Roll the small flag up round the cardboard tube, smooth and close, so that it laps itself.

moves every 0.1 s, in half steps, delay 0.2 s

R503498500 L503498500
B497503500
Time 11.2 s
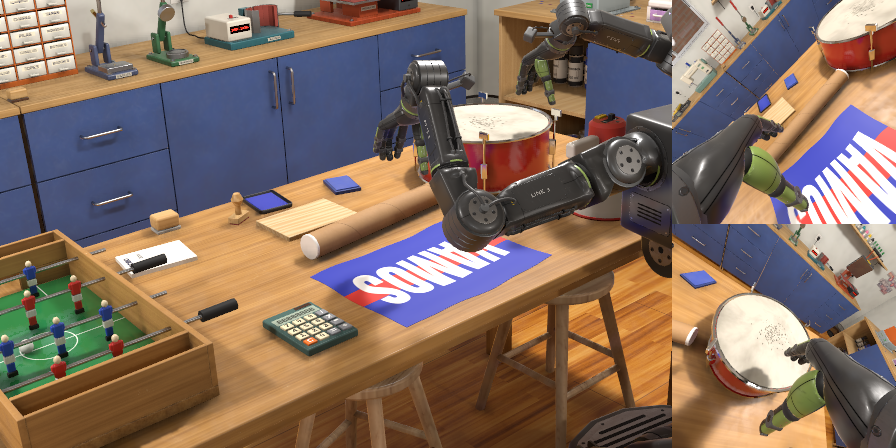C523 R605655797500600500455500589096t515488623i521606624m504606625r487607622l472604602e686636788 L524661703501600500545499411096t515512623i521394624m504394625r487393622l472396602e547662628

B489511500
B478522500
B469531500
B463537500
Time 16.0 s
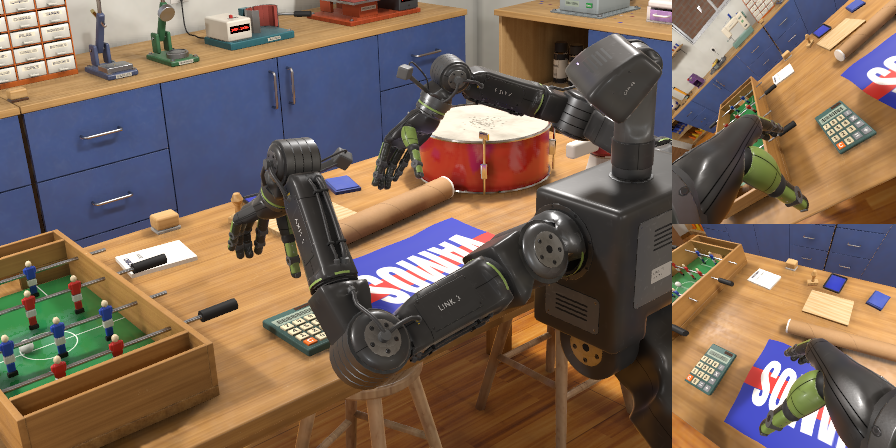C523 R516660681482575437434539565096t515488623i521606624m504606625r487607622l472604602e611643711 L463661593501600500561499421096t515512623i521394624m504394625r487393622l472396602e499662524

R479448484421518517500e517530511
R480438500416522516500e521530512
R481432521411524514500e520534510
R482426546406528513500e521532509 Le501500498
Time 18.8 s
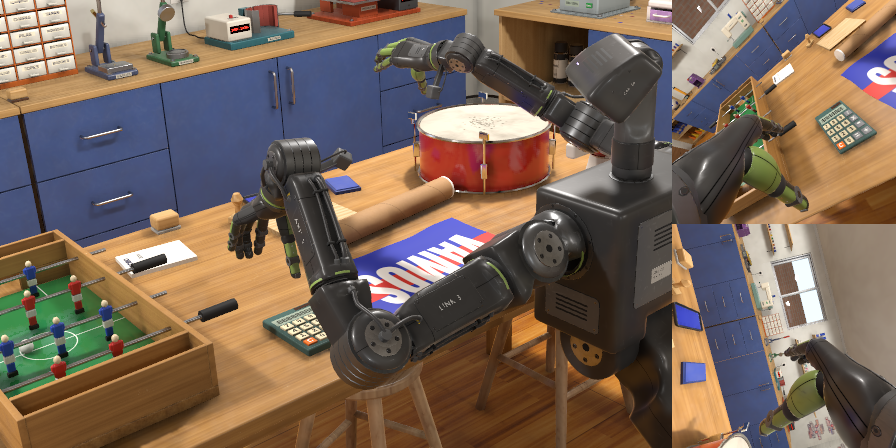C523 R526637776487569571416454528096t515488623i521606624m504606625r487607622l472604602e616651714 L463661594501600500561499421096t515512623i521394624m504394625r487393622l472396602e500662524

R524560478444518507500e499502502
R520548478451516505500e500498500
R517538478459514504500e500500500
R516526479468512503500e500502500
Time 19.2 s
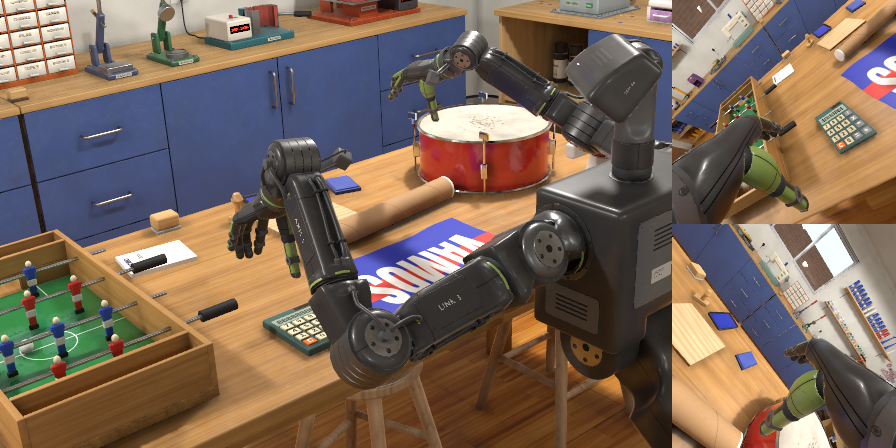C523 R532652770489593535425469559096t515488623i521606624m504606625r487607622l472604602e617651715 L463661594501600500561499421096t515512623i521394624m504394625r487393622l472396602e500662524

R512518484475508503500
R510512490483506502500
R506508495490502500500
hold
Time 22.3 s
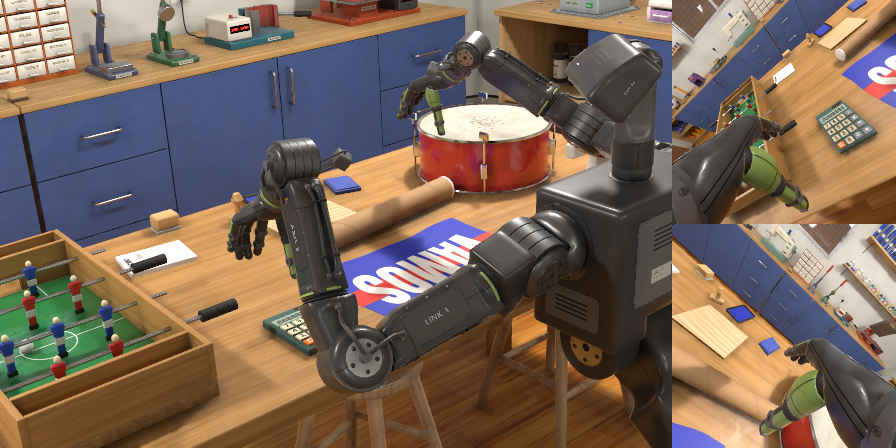C523 R535658765489599511431484571096t515488623i521605624m504606625r488607622l472604602e617652715 L463661594501600500561500421096t515512623i521395624m504394625r487393622l472396602e494673535

R503510502t500504500i500496500m500495500r500495500l500496502 L515496562t500495500i500504500m500505500r500505500l500504502e497460488
R503506502t500507501i500497500m500499500 L516494571502498504500t500491502i500503501m500502500
R503506500t500503500m500499500r500498500 L516494568t500497501i500501500e504426472
R503506500t499500500i500501500m500498500 L513498551504498501500t500491501i500506500m500503500e501446488
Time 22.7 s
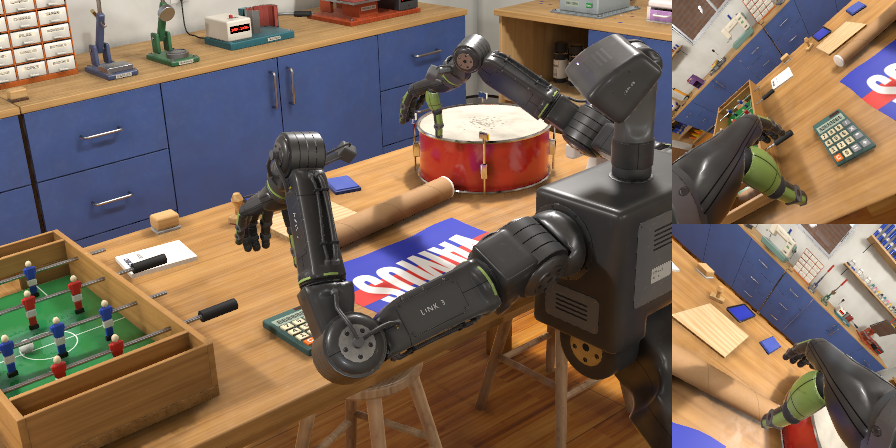C523 R535660765489599511431484571088t515495624i521597626m504599625r488599622l472599605e618653715 L465661604501600500561500421088t515505624i521403626m504401625r488401622l472401605e492669536

R503504500t500498500i500501500m500498500 L507498536t500501500i500499500m500501500e488492519
R500504500 L507496536504498501500t500494500i500501500m500503500e477524543
R500508500 L509498535t500505498i500497499m500499500e476528550
R503504500 L510498533
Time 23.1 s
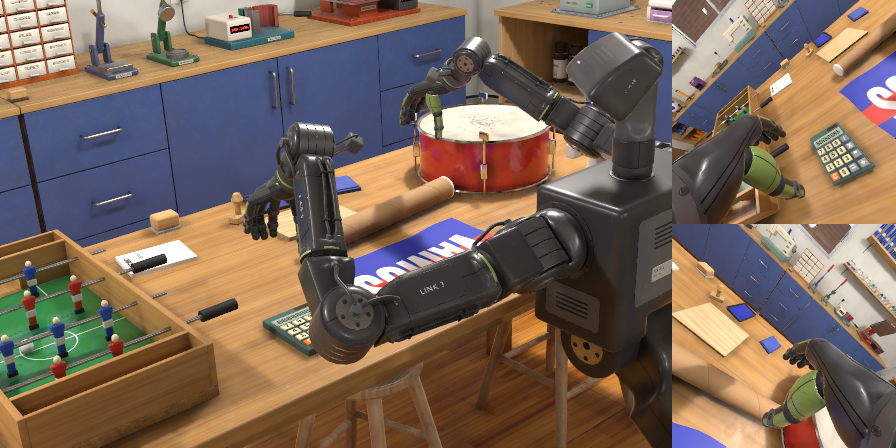C523 R535662765489599511431484571086t515496625i521598625m504598625r488598622l472598606e618654715 L467661615500600502562502422081t515500626i521404626m504403625r488402622l472402606e492659535

R504502501 L510496533t500506499m500499500
R503510500 L514496554502498501500i500499500
R502518501 L518498585503498502500
R499524504 L522498606502498504500
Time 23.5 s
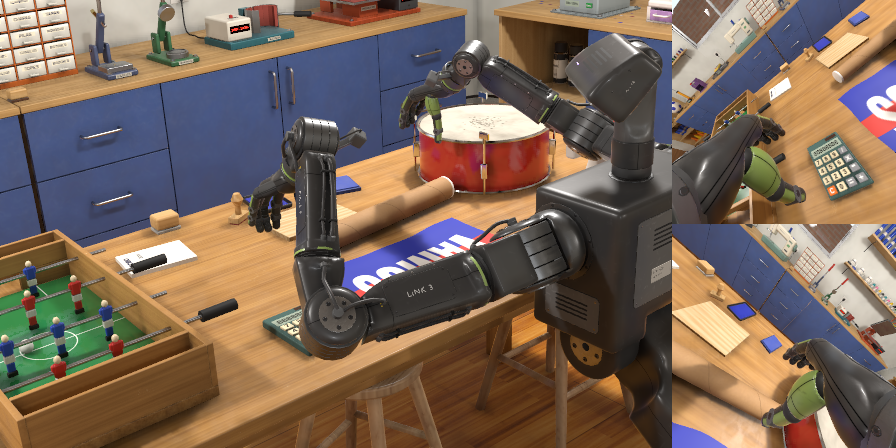C523 R535664765489599511431484571087t515496625i521598625m504598625r488598622l472598606e618655715 L468661623499600503563503422086t515504624i521403625m504402625r488402622l472402606e487664546

R499528504 L524498610502496504500
R500530500 L525496608505496504500
R500528500 L524496605505498504500
R499530502 L523498607505498504500
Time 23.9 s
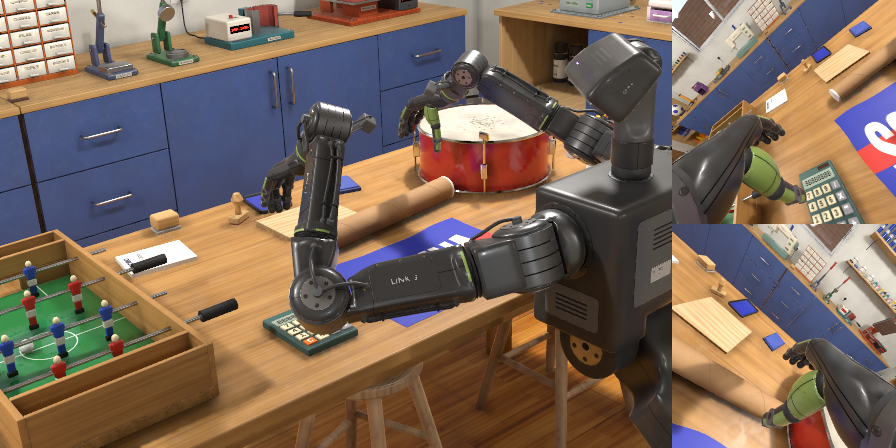C523 R534670766489599511431485571087t515496625i521598625m504598625r488598622l472598606e619658715 L473661646497600504565505424086t515504624i521403625m504402625r488402622l472402606e482667569

R499530502 L523498607505496504500
R499532502e504512501 L523500607505496504500
R500530503 L523500607505496504500
R502528501 L523508607505496504500
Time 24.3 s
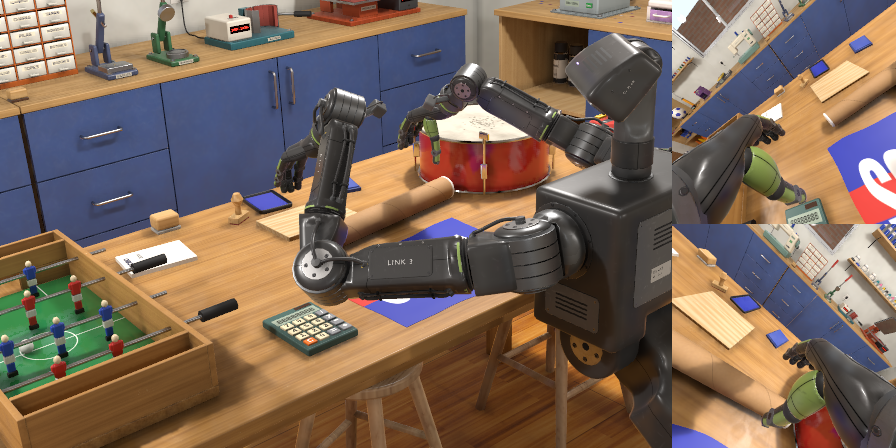C523 R534677766489599511431484571087t515496625i521598625m504598625r488598622l472598606e619663715 L477661670494600507566509425086t515504624i521403625m504402625r488402622l472402606e483666591

R500528500 L523518604504498505500
R499526502 L521534600504498505500e530500562
R499522502 L519546596e529498553
R500520500 L516558586504498501500
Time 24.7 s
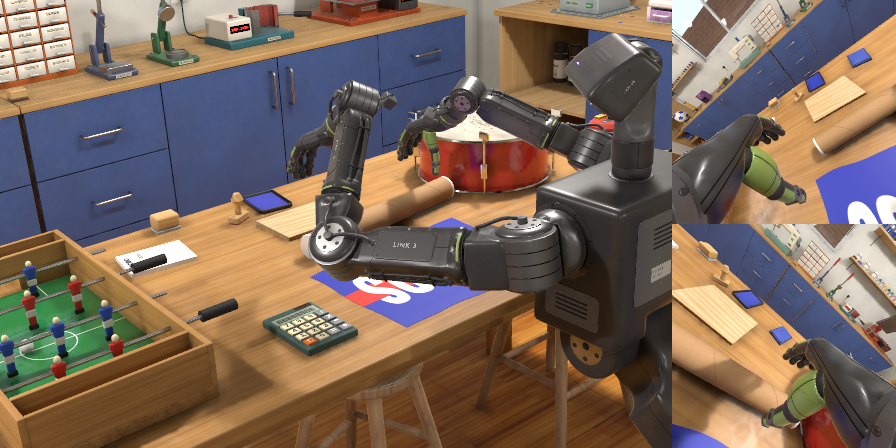C523 R533684767489599511431484571087t515496625i521598625m504598625r488598622l472598606e621666715 L482664694492599508567512427086t515504624i521403625m504402625r488402622l472402606e489664609

R500518500 L514568579504498501500
R500512500 L513576574
R500508500 L513574568503498502500
R501508498 L511564551
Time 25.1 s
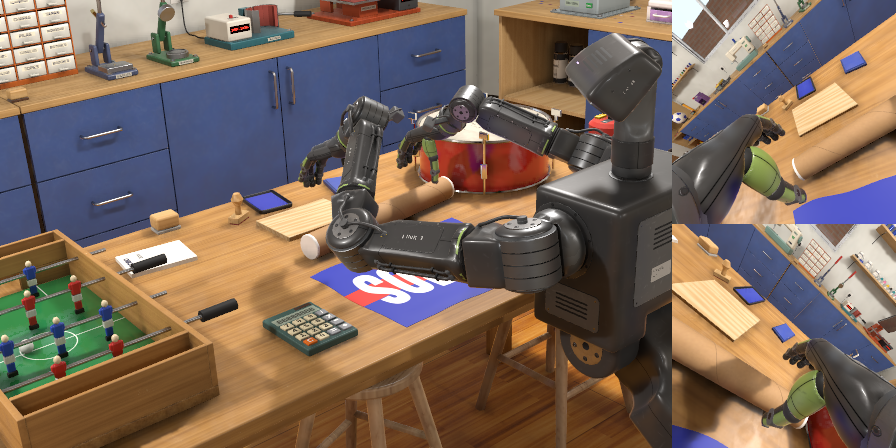C523 R533689768489599511431484571087t515496625i521598625m504598625r488598622l472598606e621668715 L486678713490599510568514428086t515504624i521403625m504402625r488402622l472402606e497666621

R501508498 L507546536
R500504497 L502526517
hold
L500500497
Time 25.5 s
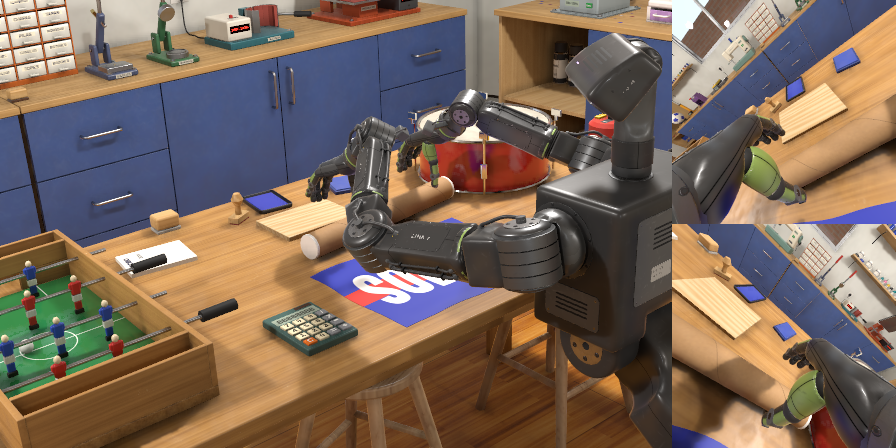C523 R533691768489599511431484571087t515496625i521598625m504598625r488598622l472598606e621670715 L488690724489599510569515429086t515504624i521403625m504402625r488402622l472402606e504670628

L500498497502500501500
hold
hold
R501496498
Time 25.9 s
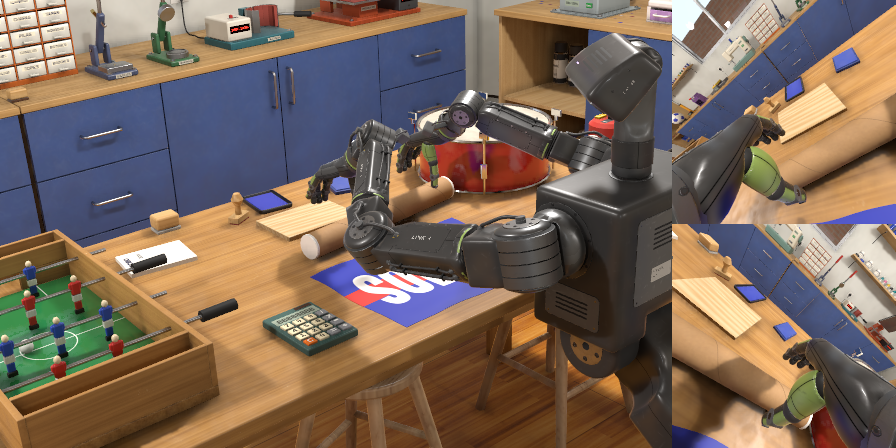C523 R533691768489599511431484571087t515496625i521598625m504598625r488598622l472598606e621670715 L488691724489599511569516429086t515504624i521403625m504402625r488402622l472402606e504671628

hold
R500494497 L501496496
hold
L501496498
R501498496
hold
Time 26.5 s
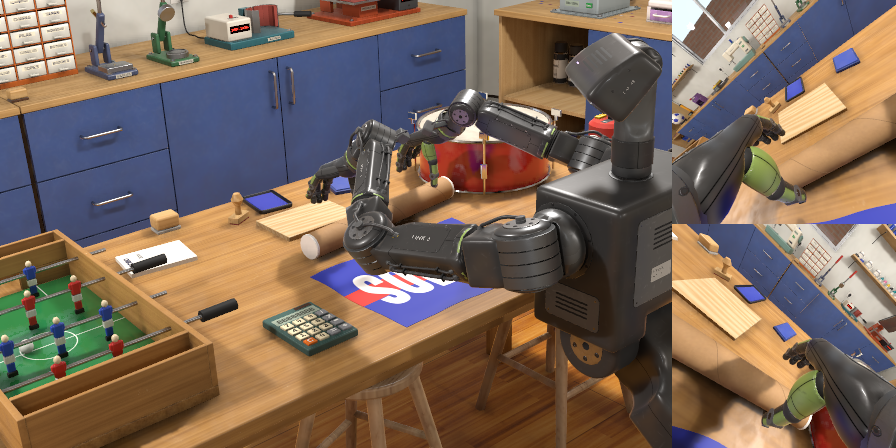C523 R532690768489599511431484571087t515496625i521598625m504598625r488598622l472598606e621669715 L488691724489599511569516429086t515504624i521403625m504402625r488402622l472402606e504671628

R501504498t500507500i500492500m500492500r500492500l500496502 L500504497t500492500i500509500m500508500r500508500l501504502
R499524502t500511500i500488500m500488500r500488500l501493503 L497522500t500488500i500513500m500512500r500512500l501507503
R496544502t500510500i500489500m500488500r500488500l501492503 L496544502t500489500i500512500m500512500r500512500l500508503
R493558502t500509500i500489500m500488500r500488500l500489502 L495558504t500489500i500512500m500512500r500512500l500511502
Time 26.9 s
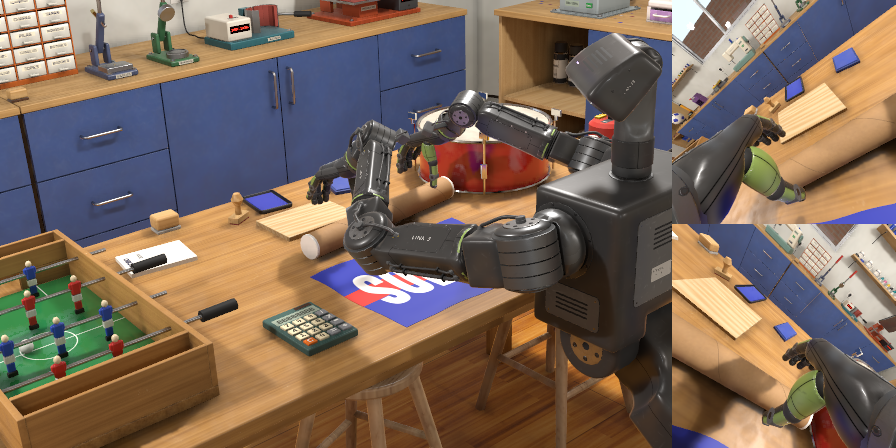C523 R532692768489599511431484571077t515500625i521592626m504593625r488593622l472596607e621670715 L488692724489599511569516429076t515499625i521408625m504407625r488407622l472404607e504671628

R495560504t500510500i500488500m500488500r500488500l500487501 L492560504t500489500i500512500m500512500r500512500l500513501
R496552502t500509500i500490500m500495500r500495500l500488500 L493552502t500490500i500505500m500505500r500505500l500512500
R497538500t500509500i500499500m500499500r500495500l500496500 L499538502t500497500i500504500m500505500r500505500l500504500
R501526498t500503499i500498499m500499499r500499500l500496500 L500528500m500501500r500501500l500505500
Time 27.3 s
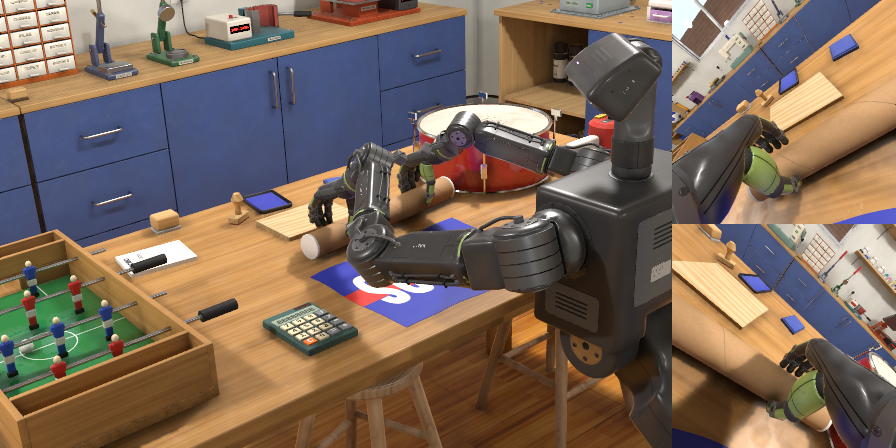C523 R531704769489599511431484571051t515512625i521578626m504578625r488577622l473580609e620675713 L486704726489599511569516429048t515486625i521423625m504423625r488423622l473420609e505676627

Rt501509499i500493499m500495499 Lt501489499i500508499m500504499
Rt501515498i500489499m500493499 Lt502481498i500510499m500505499
Rt501515498r500497499l500499500 Lt502480497
Rt501517498i500489499m500493499r500497499
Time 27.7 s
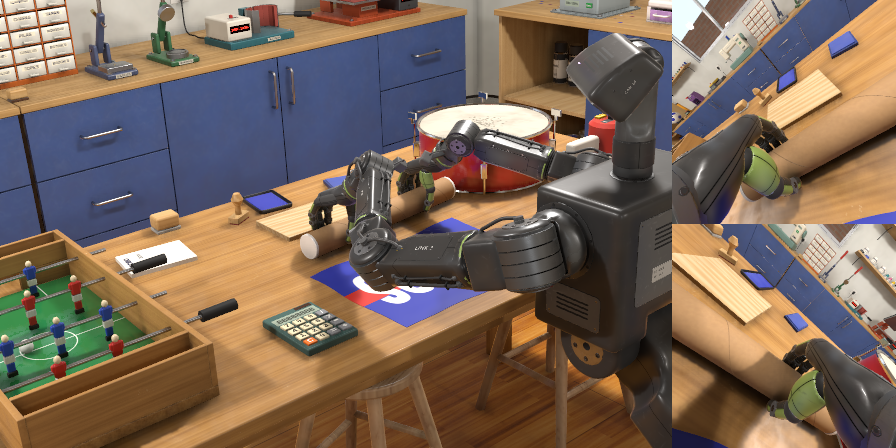C523 R531708769489599512431484571050t515513624i521578625m504578625r488578622l472576609e620677712 L486706726488599512568517429051t515489625i521423625m504422625r487422622l472426609e506678627

Lt502482497
hold
Rm500493499
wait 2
R501502498 L500510497
R501496498e502490501 L500504497e498492499
R501486498e502480501 L500494497e498482499
R501472498e500472500 L500480497e500472500
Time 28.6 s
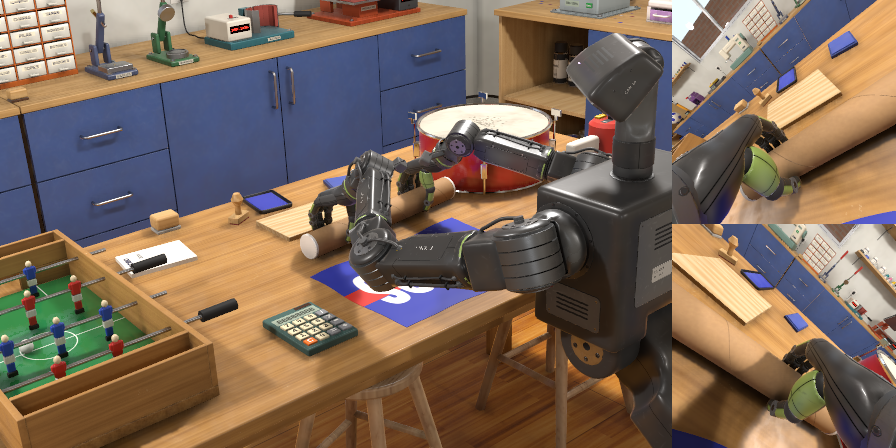C523 R531708769489599512431484571049t515513624i521577626m504577625r487578621l472576609e620677712 L486706726488599512568517429050t515488624i521423626m504422625r487422622l472426609e506679627

R502458497e500464500 L501464496e502462501
R504448498e500456500 L502448497e502454501
R502442497e497452500 L502442497e502452504
R501444498e494452501 L500444497e502452504
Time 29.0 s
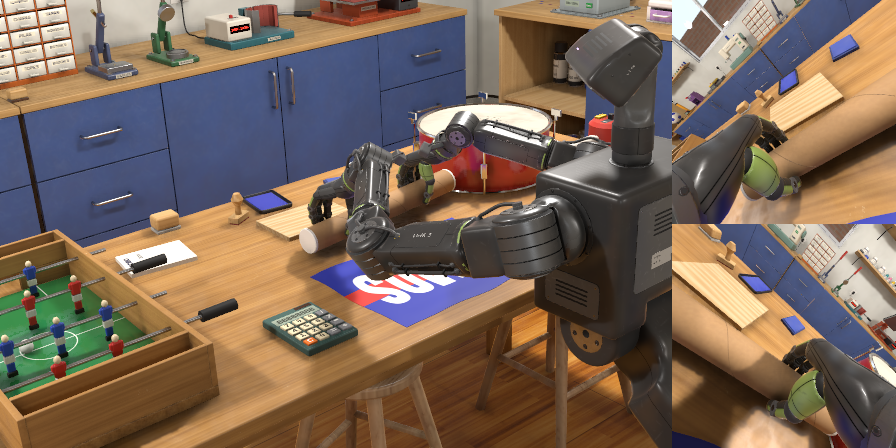C523 R531702769489599511431485571049t515513625i521577626m504577625r487577621l472576609e620672713 L486701726489599511568516429050t515488624i521423626m504422625r487422622l473426609e505673627

R501452498e496456499 L500452497e502454504
R501454498e496456499 L500454497e502456504
R501458498e496458499 L500458497e503458502
R501454498e496456499 L500454497e502456504
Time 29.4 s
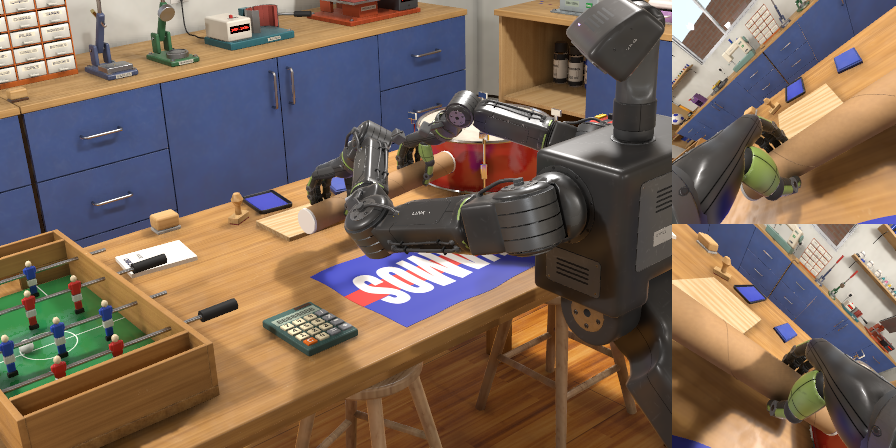C523 R531690769489599511431484571049t515513625i521577626m504577625r487577621l472576609e620661713 L486690726489599511569516429050t515488624i521423626m504422625r487422622l473426609e505662627

R502456497e497458500 L501456496e502458504
R502458497e498460499 L502458497e503460502
R501458498e497460498 L501458498e503458502
R501454498e496458499 L500456497e502456504
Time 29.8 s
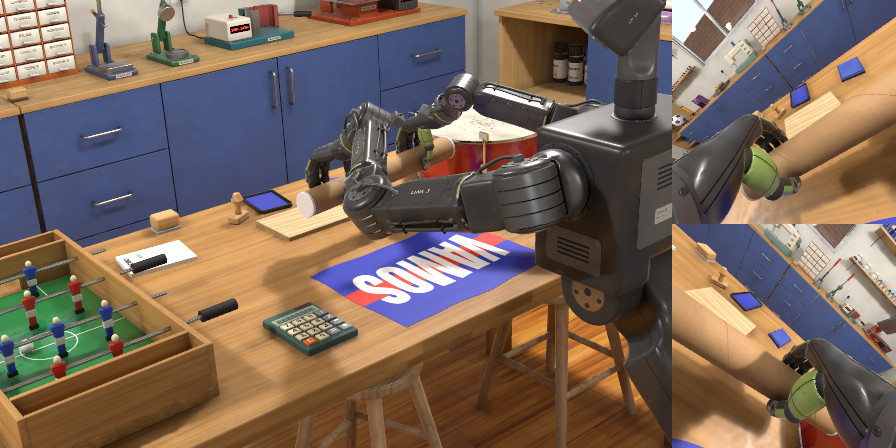C523 R531681769489599511431484571049t515513625i521577626m504577625r487577621l473576609e620652713 L486681726489599511569516429050t515488624i521423626m504422625r488422622l473426609e505653627

R501454498e496458499 L500456497t503482498i499510498r500503499e502458504
R502458497e496462499 L501458496e503460502
R502460497e497460498 L501460496e503460502
R501454498e496456499 L500454497e504456505
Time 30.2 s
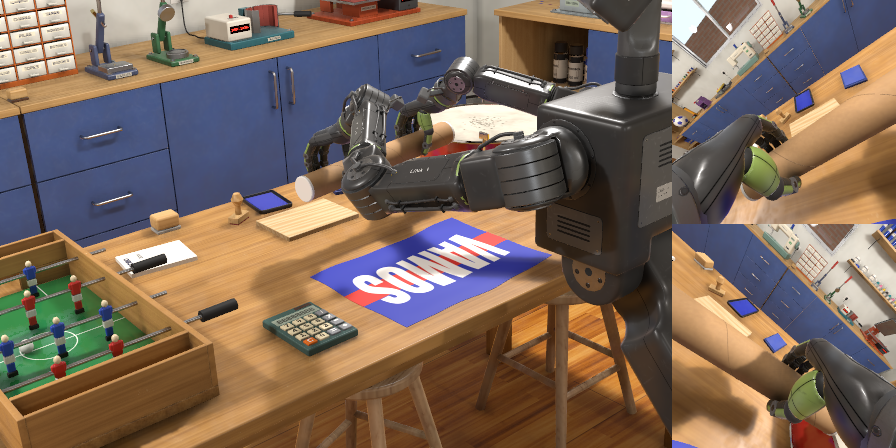C523 R531672769489599511431484571049t515513625i521577626m504577625r487577621l473576609e620643713 L486672726489599511569516429050t516488624i521423625m504422625r488422622l473426609e505644627

R501458498e496458499 L501458498e504458505
R502460497e494460498 L501458498500498500500e504460505
R502458497e494460498 L501458496e503460502
R502456497e494458498 L501456496e503458502
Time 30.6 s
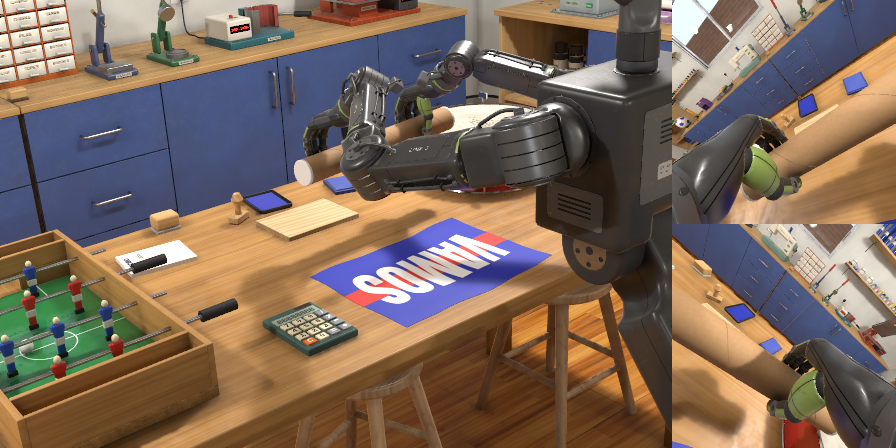C523 R531663769489599511431484571049t515513625i521577626m504577625r487577621l473576609e620634713 L486663726489599511569516429050t516488624i521423625m504422625r487423621l473426609e505635627

R501462496e494460498 L500462497e503458502
R501470498e495464496 L500470497e503464502
R501480498e494476498 L500482497e503478502
L500490497
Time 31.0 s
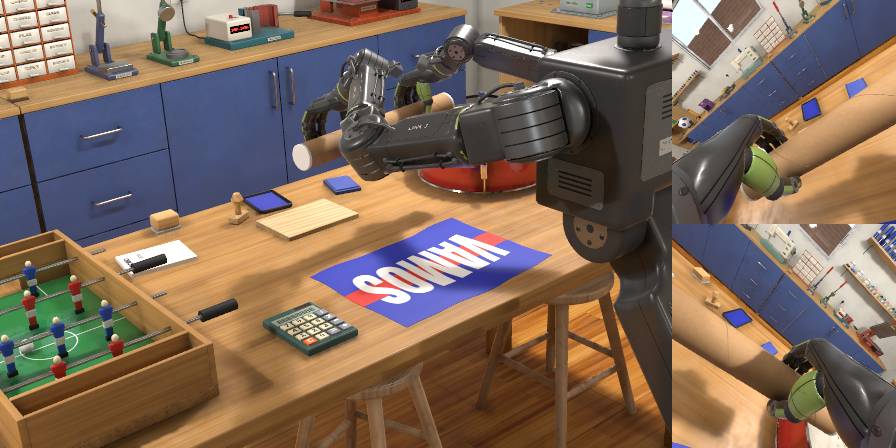C523 R531655769489599511431484571049t515513625i521577626m504577625r487577621l473576609e621625713 L486655726489599511569516429050t515488624i521423625m504422625r487423621l473426609e505626627

L501496496
hold
hold
hold
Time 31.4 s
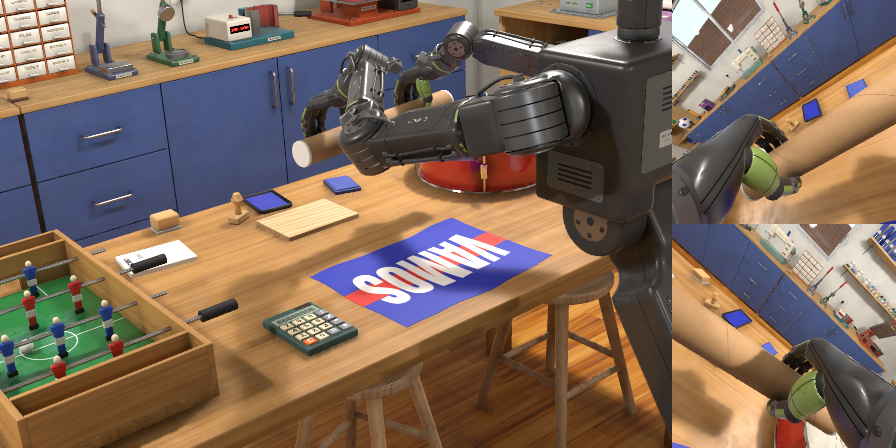C523 R531654769489599511431485571049t515513625i521577626m504577625r487577621l473576609e621623713 L486654726489599511569516429050t516488624i521423625m504422625r487423621l473426609e505624626

R510506480500502500500 L508506483
R520520462498502499500 L515520464498500499500
R527534443497502498500 L523534444497502498500
R533540429497504498500 L527540433497502498500
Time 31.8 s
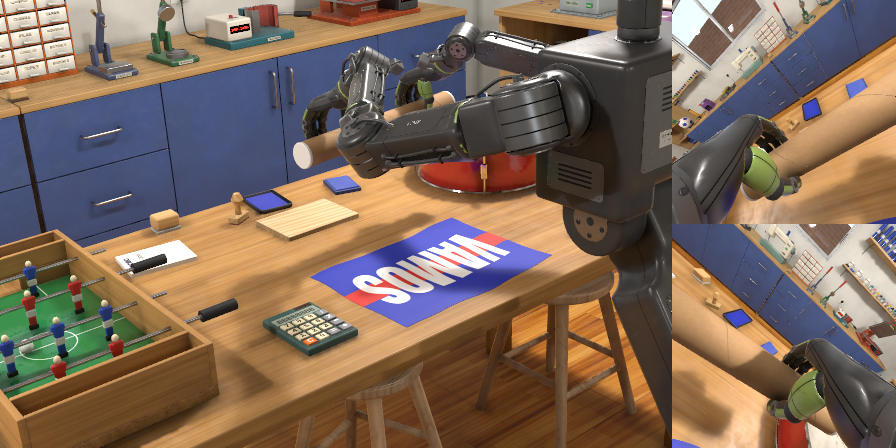C523 R532655767489599511431485571049t515513625i521577626m504577625r487577621l473576609e622624713 L487655724489599511569515429050t515488624i521423625m504422625r487422621l473426609e504625625

R537548420497504498500 L532548423495502496500
R538550418495504496500 L534552420495502496500
R538552418495504496500 L534552420495502496500e484534436
R538552418495502496500 L533552422495500496500
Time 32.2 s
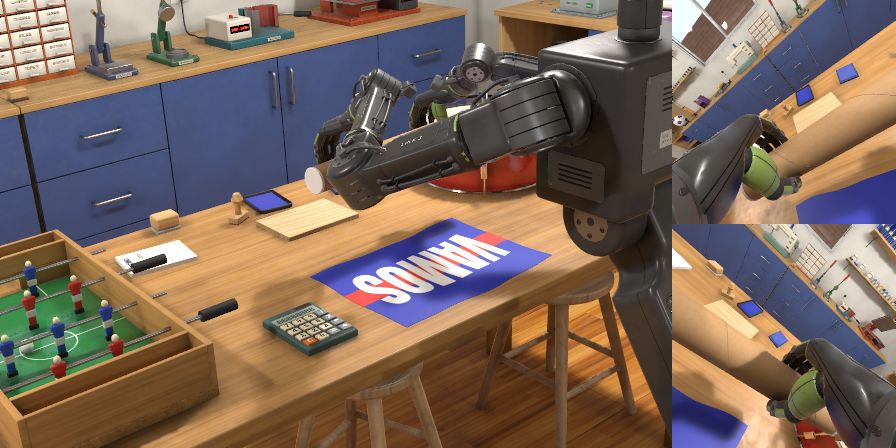C523 R539665751491599509433487573049t515513625i521577626m504577625r487577621l473576609e632633713 L493665709492599509567512427050t516488624i521423625m504422625r487423621l473426609e500634614

R541554418494502495500 L533552422495500496500
R540552420494504495500e534530483 L534554420495502496500
R538552418495504496500i499490498e531528483 L533554419495502496500
R538552418495504496500 L533552419495502496500
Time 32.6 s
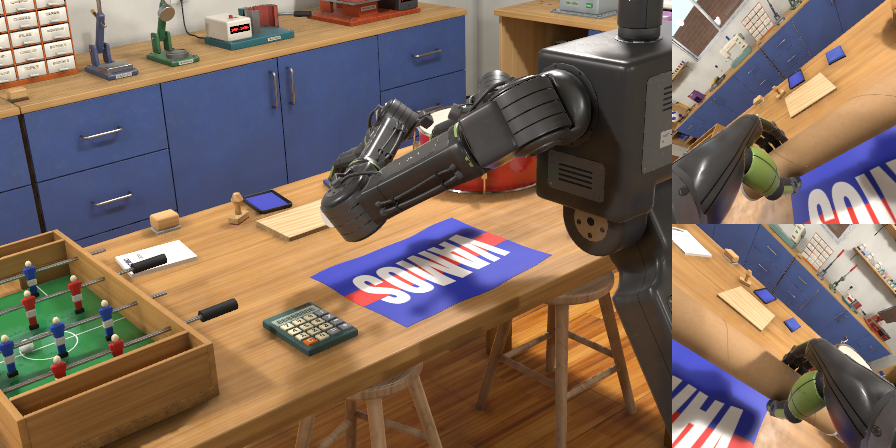C523 R547677733494600506434492574049t516513625i521577626m504577625r488577621l473576609e642642709 L501677692494600506566509426050t515488624i521423625m504422625r487422621l473426609e497642599

R540552420495504496500 L534554420494502495500
R537550423495504496500 L532552423495502496500
R534550430 L529550434497500498500
R530548442498502496500 L523548444497500498500e503506457
